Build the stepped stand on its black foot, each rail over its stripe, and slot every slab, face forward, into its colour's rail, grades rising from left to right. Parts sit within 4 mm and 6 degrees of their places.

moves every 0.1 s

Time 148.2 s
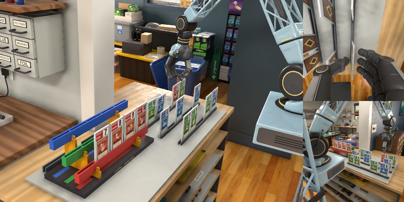C524 R539644646494600502414494550022t500476676i530521678m500522678r470521678e600496579

R501516501
R499507499
R500502499501500500500
hold
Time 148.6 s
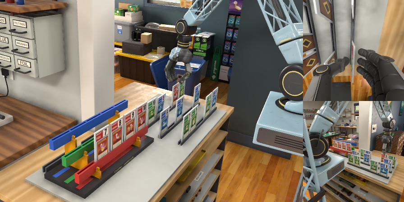C524 R539647646494600503414493550022t500476676i530521678m500522678r470521678e598497581

hold
hold
R499511500
R499523501t500501500i500498500m500498500r500498500
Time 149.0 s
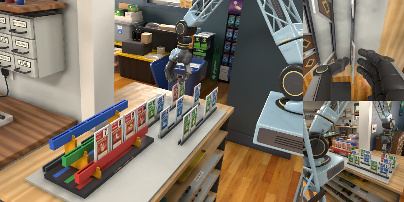C524 R539650646494600503414493550022t500476676i530521678m500522678r470521678e598498581

R499536501t500505500i500495500m500495500r500495500
R500540501
R500535499t500503499i500498499m500498499r500498499
R500524499t500510496i500494498m500494498r500494498
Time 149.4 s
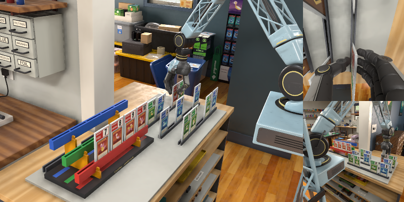C524 R538665647494600503414493550013t500481675i530517678m500517678r470517678e592505589

R500512499t500502500i500497500m500497500r500497500
R501504500t500502501i500497501m500497501r500497501
Rt500500502i500497501m500497501r500497501
Rt500503501i500496500m500496500r500496500
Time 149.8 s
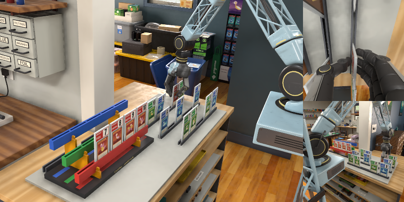C524 R538667646494600503414493550006t500484676i530513678m500513678r470513678e591507590

Rt500504501i500495500m500495500r500495500
Rt500499500i500495500m500495500r500495500
Rt500506497i500497498m500497498r500497498
Rt500518491i500492496m500492496r500492496
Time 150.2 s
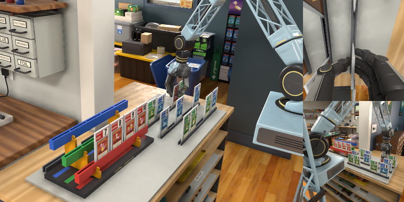C524 R538667646494600503414493550002t500484676i530510678m500510678r470510678e591507590

Rt500529484i500488493m500488493r500487493
Rt500529484i500486494m500486494r500486494
Rr500485493
Ri500486494m500486494
hold
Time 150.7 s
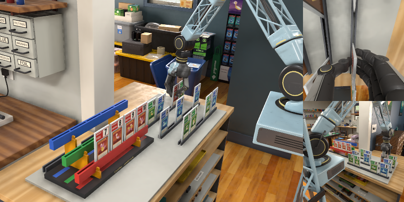C524 R538667646494600503414493550000t500487675i530510677m500510677r470510677e591507590

hold
R500488500
R499474498
R497456493
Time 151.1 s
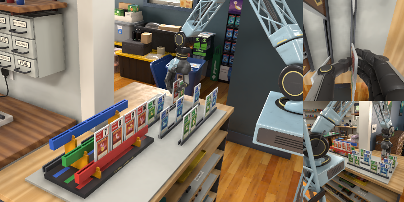C524 R538660646494600504414493550000t500487675i530510677m500510677r470510677e593504588

R494445486
R489440475
R484443464
R479450455
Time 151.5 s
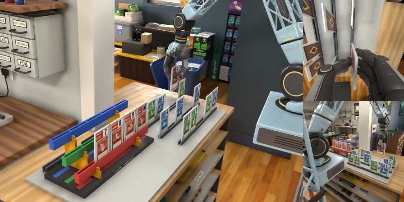C524 R534639637493600504414492550000t500487675i530510677m500510677r470510677e599492572

R475458448
R473465443
R473470441
R472475440
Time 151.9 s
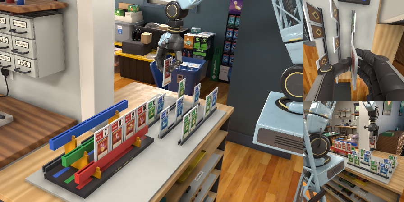C524 R521622611494600504414492550000t500487675i530510677m500510677r470510677e602485556

R471479439
R471482438
R471484437500501500500
R470486436
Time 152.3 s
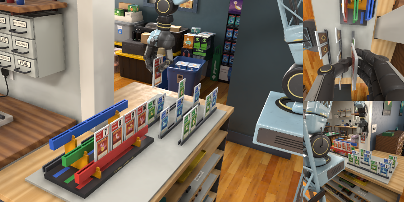C524 R508614585494600505414492551000t500487675i530510677m500510677r470510677e602482544

R470489436
R470491437
R471491437
R470492435
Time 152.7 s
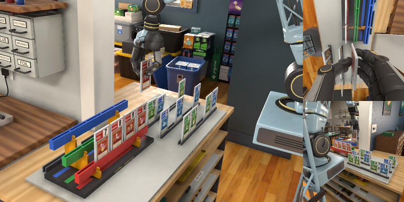C524 R494610558494600505414492551000t500487675i530510677m500510677r470510677e598482537

R470493435e485505488
R470494436
R470493437
R470493436500500501500
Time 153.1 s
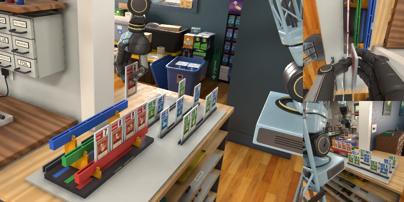C524 R481607531494600505414492551000t500487675i530510677m500510677r470510677e590485531

R470493436
R471493436
R471493436
R470494436
